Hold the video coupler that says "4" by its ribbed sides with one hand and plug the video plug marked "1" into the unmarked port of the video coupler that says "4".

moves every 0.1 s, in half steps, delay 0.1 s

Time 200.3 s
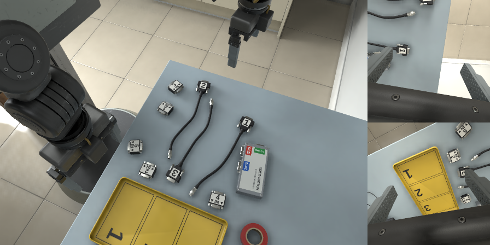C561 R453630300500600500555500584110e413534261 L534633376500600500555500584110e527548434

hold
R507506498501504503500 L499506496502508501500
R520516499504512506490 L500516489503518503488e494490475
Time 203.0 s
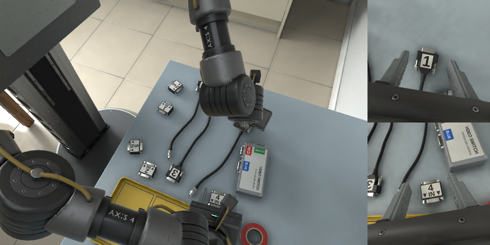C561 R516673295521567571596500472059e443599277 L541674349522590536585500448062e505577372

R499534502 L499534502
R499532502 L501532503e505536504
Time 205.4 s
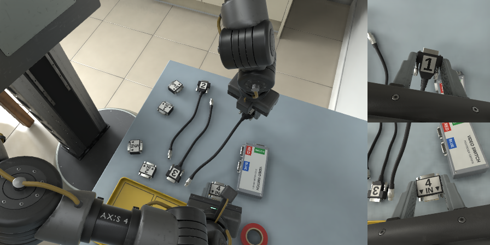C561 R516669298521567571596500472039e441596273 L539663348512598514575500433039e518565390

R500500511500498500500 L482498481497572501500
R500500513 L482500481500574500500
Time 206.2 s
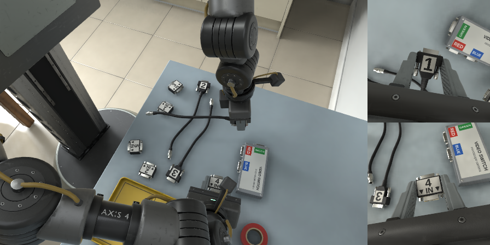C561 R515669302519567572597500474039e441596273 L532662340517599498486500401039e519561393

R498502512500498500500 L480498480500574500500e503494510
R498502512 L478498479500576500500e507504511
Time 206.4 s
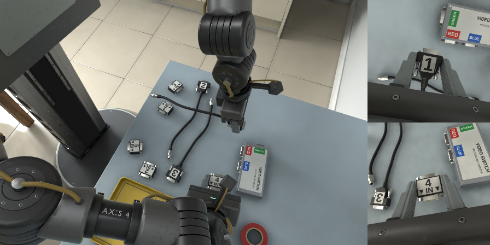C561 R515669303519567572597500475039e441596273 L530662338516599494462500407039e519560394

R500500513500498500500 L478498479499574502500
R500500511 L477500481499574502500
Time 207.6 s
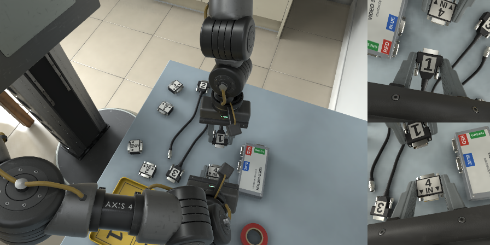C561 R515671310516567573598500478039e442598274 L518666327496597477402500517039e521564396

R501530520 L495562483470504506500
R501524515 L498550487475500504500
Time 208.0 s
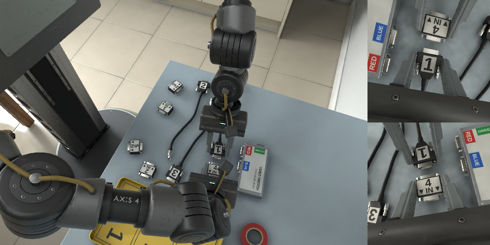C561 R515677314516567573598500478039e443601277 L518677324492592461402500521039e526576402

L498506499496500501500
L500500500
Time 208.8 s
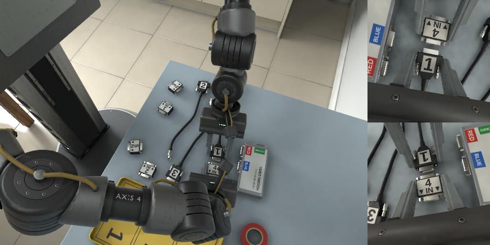C561 R515677314515567573598500479039e444602278 L517678323490591459402499521039e527579404

L497500490
L496500492
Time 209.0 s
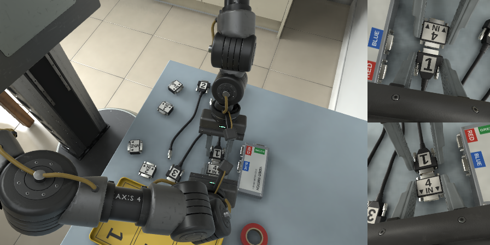C561 R515677314515567573598500479039e444602278 L517678322490591459402499522039e526579402

L498498493
L497500490
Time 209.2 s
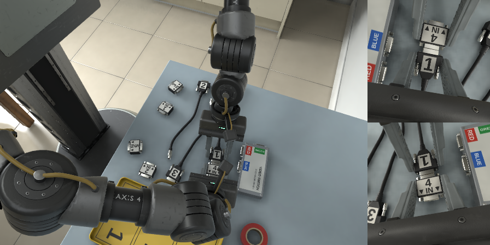C561 R515677314515567573598500479039e444602278 L517678322490591459402499522039e526579402

R501500503503500499500 L496500488
R502500507 L496500488497502501500
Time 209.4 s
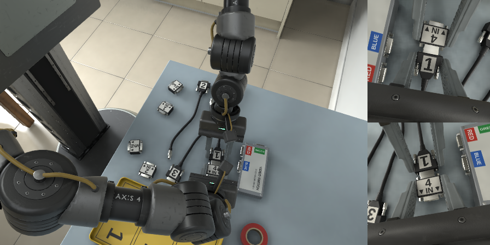C561 R515677313515567572598500479039e444602278 L516678321490591460402499522039e526579401

R502498511 L496500488
R502498518503500499500 L495498485
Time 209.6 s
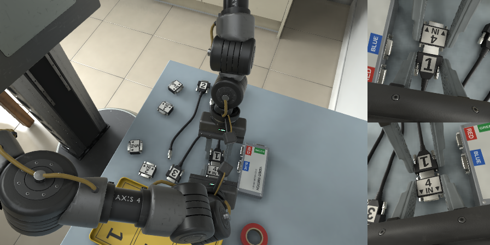C561 R515678313516567573598500479039e444602278 L516678321490591460402499522039e525579400

R503496520 L494498483496500501500
R503498522 L492498480
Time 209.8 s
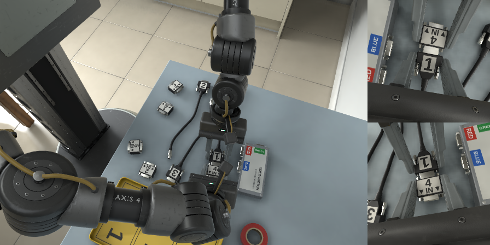C561 R515678313516567572598500478039e443602277 L517678321490591460402499522039e525579400

R503496522507498498500
L492498480
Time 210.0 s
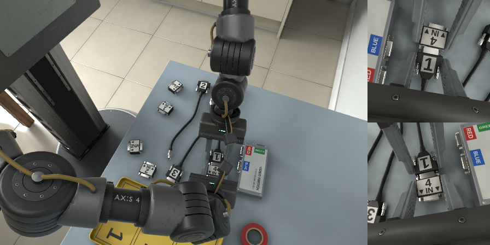C561 R515678313516568572598500478039e443602277 L516678320490591460402499522039e525579400

hold
hold
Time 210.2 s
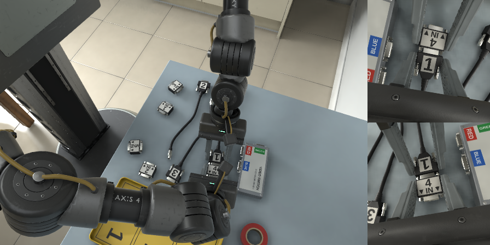C561 R515678313516567572598500478039e443602277 L516678320490591460402499522039e525579400

R502496518 L495496490
R502496513503498499500 L496496494497500501500
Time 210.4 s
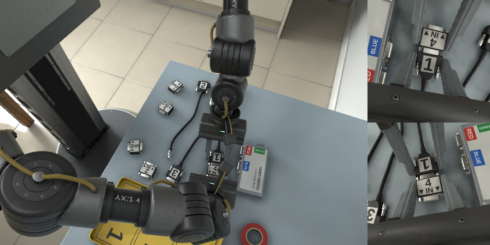C561 R515678313516567572598500478039e443602277 L516678320490591460402499522039e525579400

R502498507 L497498501
R499498502500500500500 L500500506
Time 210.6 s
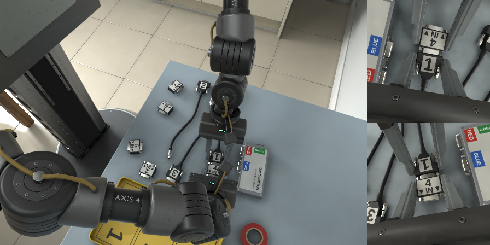C561 R515677314516567573598500478039e443602278 L516678320490591460402499522039e525579400

L500500506
hold
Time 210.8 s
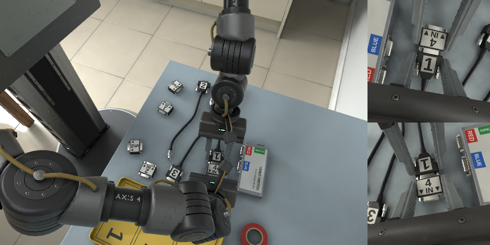C561 R515677314516567573598500479039e444602278 L516678321490591459402499522039e525579401

L499500504503500499500
hold
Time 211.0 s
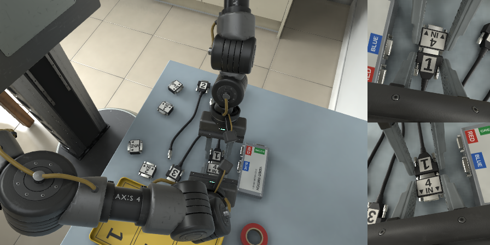C561 R515677314516567573598500479039e443602278 L516678321490590459402499522039e526579401

hold
hold
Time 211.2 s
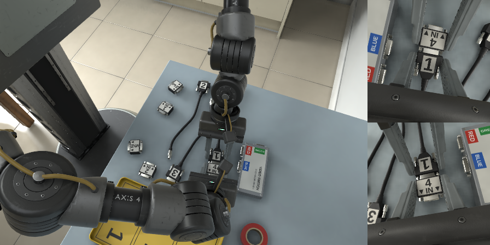C561 R515677314516566573598500479039e443602277 L516678321490591459402499522039e526579401

hold
R501506496498500499500e505506508 L500508500
R499514496 L499514496500500500500
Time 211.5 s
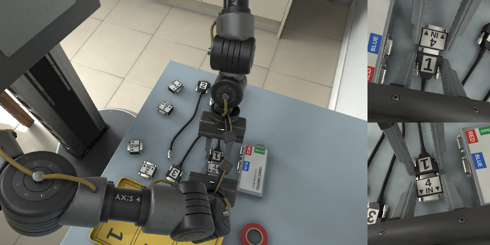C561 R515677314516566573598500479039e443602277 L516678321490591459402499522039e526579401

R501516498 L499516496
R500510500 L499512497
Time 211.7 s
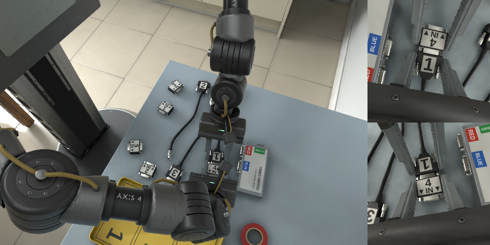C561 R515679314516567573598500479039e444603279 L516679321490591459402499522039e525580400

hold
R499502502
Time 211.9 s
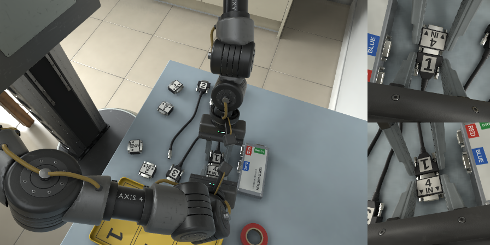C561 R515680314516567572598500479039e444604279 L516681320490591459402499522039e525581400

hold
hold
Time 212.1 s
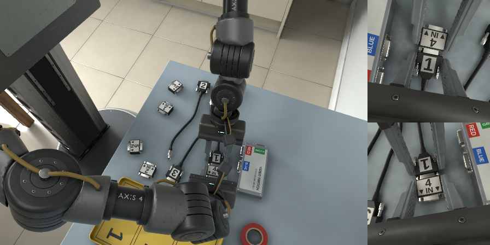C561 R515680314516567572598500479039e444604279 L516681320490591459402499522039e525581400

R500500500500500500521 L498500499500502500521
hold
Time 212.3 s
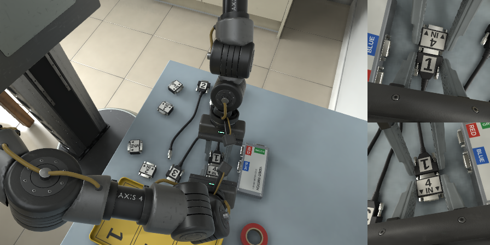C561 R515680314516567572598500479039e444604279 L516681320490591459402499522039e525581400

hold
hold
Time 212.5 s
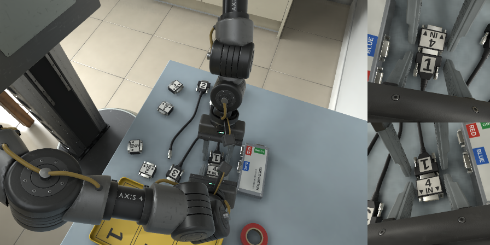C561 R515680314516567572598500479054e444604279 L516681320490591459403499523057e525581400

R500498500 L502498501
R499490497 L501490503
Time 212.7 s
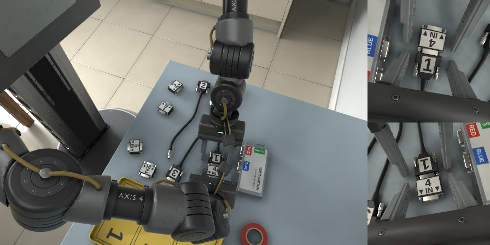C561 R515680314516567572598500479060e444604279 L516681320490591459403499523060e525581400

R496476492 L503476510
R492454480 L503454522
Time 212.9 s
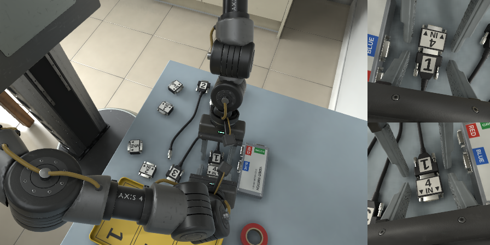C561 R515680314516567572598500479060e444603279 L516680320490591459403499523060e525581400

R489434471 L502434535e513440541
R484420462 L502422548
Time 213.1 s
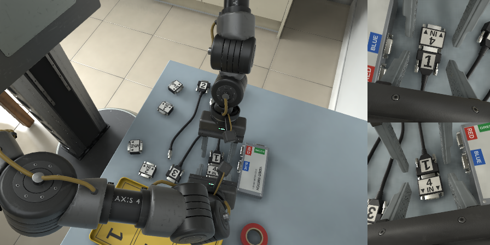C561 R514676312516567572598500479060e443601276 L516677322490591459403499522060e526578402

R478420460 L502422554
R481434463 L503436546
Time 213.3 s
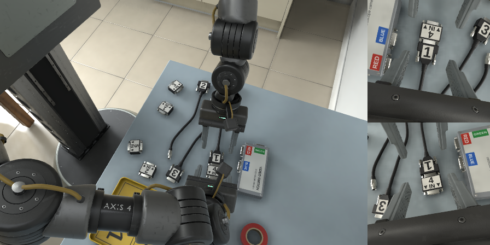C561 R513669309516567572598500479060e440596272 L517669326490591459403500522060e527572407

R486454474 L500454534
R494478487 L500478517500500500500
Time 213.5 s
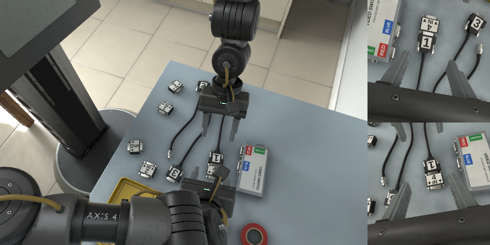C561 R511662305516567572598499478060e437591267 L517662331490591459403500522060e529566413

L502492507
R498500499
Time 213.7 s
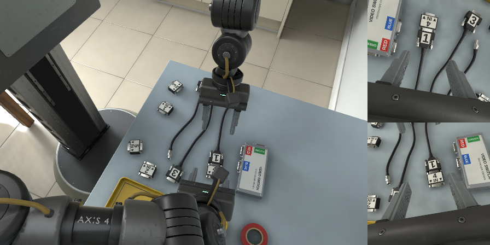C561 R510659303516567572598500479060e437589266 L517660333490591459403500522060e529564415

hold
hold
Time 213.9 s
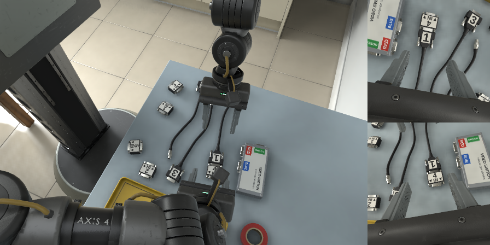C561 R510659303516567572598500479060e437589266 L517660333490591459403500522060e529564415

hold
hold
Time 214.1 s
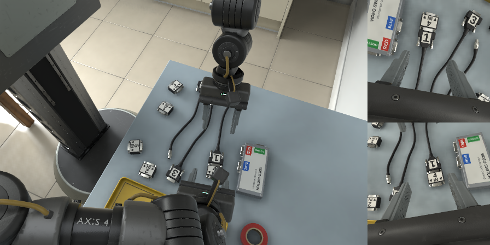C561 R510659303516567572598500479060e436589266 L517659333490591459403500522060e529564415

hold
hold
